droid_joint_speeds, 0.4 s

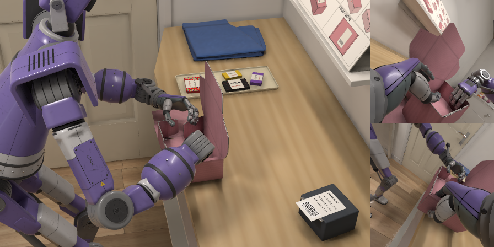R joints 42 36 -28 109 71 -82 -56, 388 -115 789, 0 0 -100, -3 100 0, 4, tips 15 40 122, 21 59 124, 4 59 124, -12 60 122. L joints 18 26 -9 92 126 -49 -35, 415 89 834, -5 -98 -18, -95 10 -29, 41, tips 18 -23 124, 21 -77 125, 4 -80 125, -10 -87 121. Torso joints 425. Base. Camera 143 -1428 2023, 15 78 -61, 98 -18 0

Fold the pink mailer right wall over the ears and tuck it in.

[0.01, 0.01, 0.01, 0.03, 0.01, -0.02, 0.03, 1.00, 0.002, 0.013, -0.007, 0.001, -0.009, -0.004, 0.002, -0.009, -0.005, 0.000, 0.000, 0.000, 0.00, 0.00, 0.00, 0.00, 0.00, 0.00, 0.00, 0.44, -0.001, 0.016, 0.000, 0.000, -0.009, 0.000, 0.000, -0.004, 0.000, 0.000, 0.000, 0.000, 0.000, 0.000, 0.000, 0.000]
